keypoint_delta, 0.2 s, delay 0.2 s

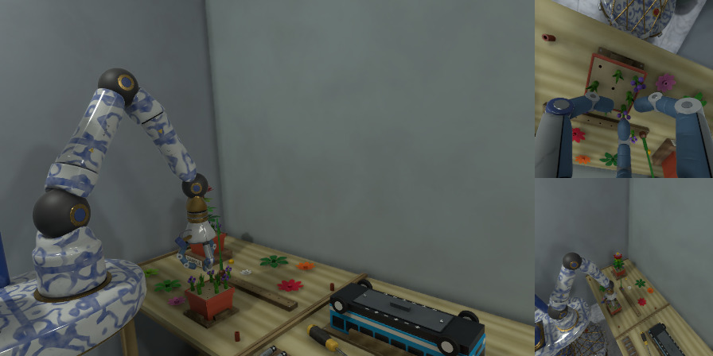R -223 458 1072, -2 100 3, -58 -3 82, 31, tips 0 -24 132, 20 12 133, -20 12 133. Base. Camera 599, -1 18 98, 100 6 0

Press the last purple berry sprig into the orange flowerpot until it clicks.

R526515579499502522491498503t500500500i500499500m500500500 B500500500
